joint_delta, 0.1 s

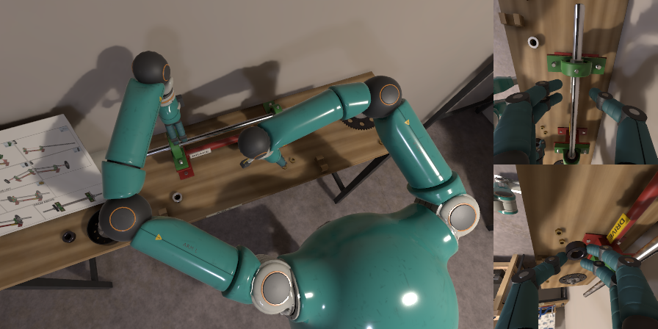R joints 151 20 -88 86 -72 106 -102, 427 66 110, 24 -42 -88, 95 28 12, 22, tips 0 -21 145, 12 23 147, -12 14 145. L joints 139 80 -84 81 -71 106 33, 552 323 180, 0 -1 -100, 100 0 0, 40, tips 0 29 145, 12 -28 147, -12 -28 147. Torso joints 333. Base. Camera 101 288 841, 39 -16 -91, -35 -94 1

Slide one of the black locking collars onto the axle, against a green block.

R499502500502500499500485t500507498i500488497m500500500 L500498500499500500501501t500500500i500500500m500500500 B501482500
